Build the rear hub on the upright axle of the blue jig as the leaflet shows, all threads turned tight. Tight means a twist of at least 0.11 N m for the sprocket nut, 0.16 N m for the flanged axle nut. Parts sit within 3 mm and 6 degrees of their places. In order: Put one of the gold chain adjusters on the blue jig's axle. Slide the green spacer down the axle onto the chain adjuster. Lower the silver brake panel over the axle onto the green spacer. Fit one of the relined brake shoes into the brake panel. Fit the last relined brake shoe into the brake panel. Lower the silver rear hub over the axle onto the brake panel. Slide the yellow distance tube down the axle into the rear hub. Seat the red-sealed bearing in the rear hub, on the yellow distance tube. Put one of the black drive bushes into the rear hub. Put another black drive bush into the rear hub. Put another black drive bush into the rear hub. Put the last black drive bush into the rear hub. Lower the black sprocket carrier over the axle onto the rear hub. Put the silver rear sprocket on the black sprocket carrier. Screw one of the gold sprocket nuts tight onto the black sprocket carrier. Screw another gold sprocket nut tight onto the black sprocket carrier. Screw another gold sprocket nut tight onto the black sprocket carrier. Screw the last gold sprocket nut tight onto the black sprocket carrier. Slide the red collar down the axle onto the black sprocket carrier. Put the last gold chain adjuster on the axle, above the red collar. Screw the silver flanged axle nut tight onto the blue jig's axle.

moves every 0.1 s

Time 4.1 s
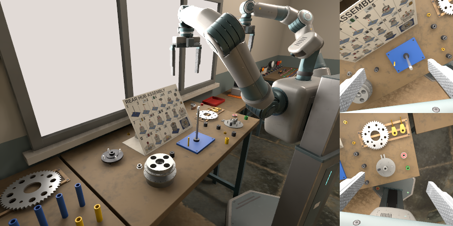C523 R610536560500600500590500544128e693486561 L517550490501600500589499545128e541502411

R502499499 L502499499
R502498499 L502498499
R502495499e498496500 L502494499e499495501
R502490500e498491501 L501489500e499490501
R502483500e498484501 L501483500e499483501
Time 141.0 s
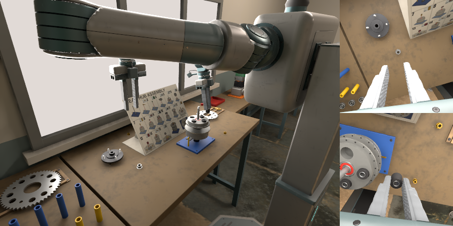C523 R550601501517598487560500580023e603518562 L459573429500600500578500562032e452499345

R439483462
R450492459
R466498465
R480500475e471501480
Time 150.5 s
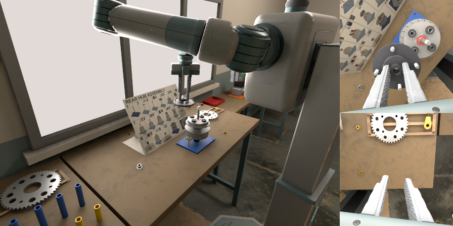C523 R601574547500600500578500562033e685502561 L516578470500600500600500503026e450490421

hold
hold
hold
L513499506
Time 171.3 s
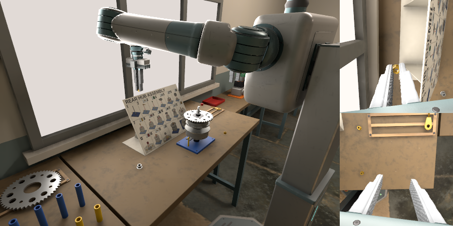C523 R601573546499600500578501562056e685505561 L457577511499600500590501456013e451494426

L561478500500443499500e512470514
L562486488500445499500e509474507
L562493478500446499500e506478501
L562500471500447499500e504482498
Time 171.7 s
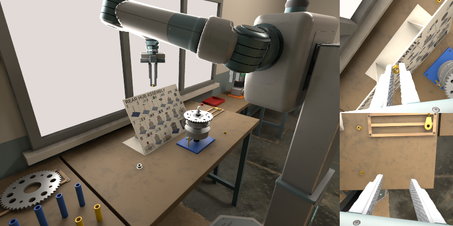C523 R601574546499600500578501562056e685505561 L477571509499600500598501518013e454485429

L560506466500448499500e504485499
L558511464500448499500e504488501
L556516463500449499500e504491503
L555520464500449499500e505494508
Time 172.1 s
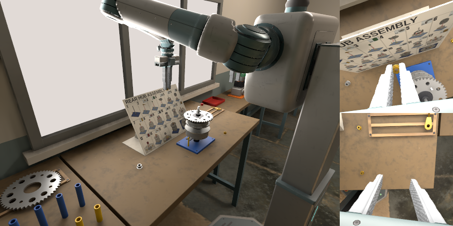C523 R601573546499600500578501562056e685505561 L496574498499600500572501569013e456479429

L553524464500450499500e506498513
L552527466500451499500e507502518
L549530467500453499500e508506522
L546531470501456499500e509511525
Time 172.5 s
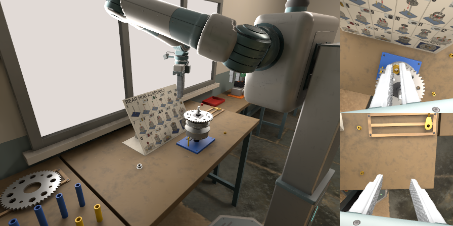C523 R601574546499600500578501562056e685505561 L513583487499600500525500597013e458479434

L540530473501461499500e508515525
L530524479500471499500e506515520
L520516486500482499500e504512514
L511508492500491499500
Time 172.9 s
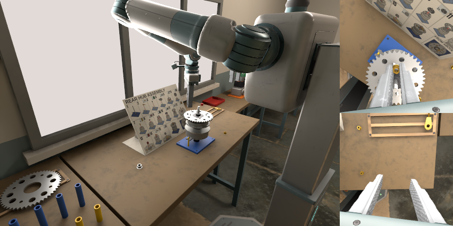C523 R601574546499600500578501562056e685505561 L524591480500600500489500599013e461483441

hold
hold
L500500498
hold
hold
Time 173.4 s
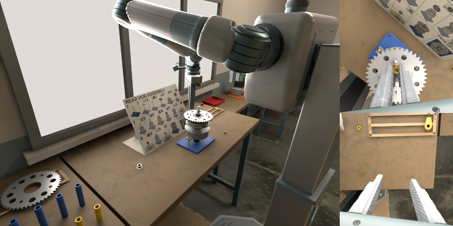C523 R601574546499600500578501562056e685505561 L526592479500600500486500599013e461484442

hold
hold
L499500498
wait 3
L500508497
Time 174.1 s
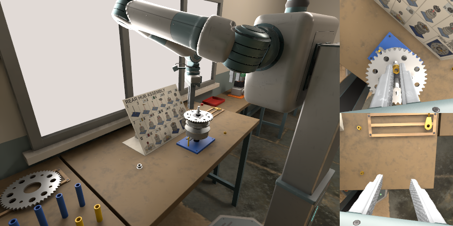C523 R601574546499600500578501562056e685505561 L525592479500600500486500599013e461484442

L500516496
L500520496
L500518498
L500515499
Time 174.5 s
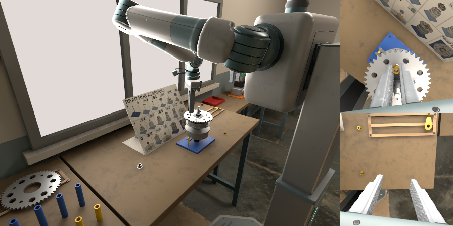C523 R601574546499600500578501562056e685505561 L525599479500600500486500599013e461488443

L500513499
L500509498
hold
hold
hold
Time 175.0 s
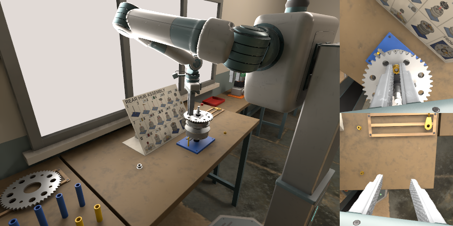C523 R601573546499600500578501562056e685505561 L525601479500600500486500599013e460491444

L500501498500523500500e503495503
L500501498500547500500
L500501498500566500500
L500501498500572500500e507489506
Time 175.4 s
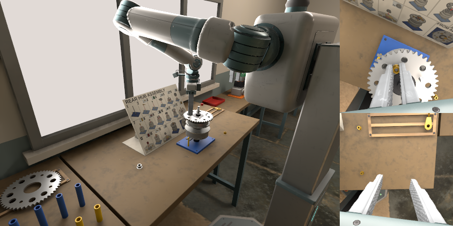C523 R601574546499600500578501562056e685505561 L525601479500600500524500597013e461489445

L500501498500574500500
L500501498500575500500
L500501498500575500500e508488506
L500501498500575500500
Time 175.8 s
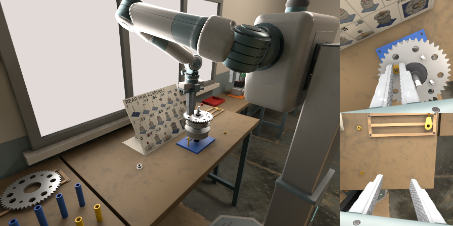C523 R601574546499600500578501562056e685505561 L525601479500600500588500547013e463485446

L500501498500574501500
L500501498500575501500e508489507
L500501498500575500500
L500501498500575500500e509488507
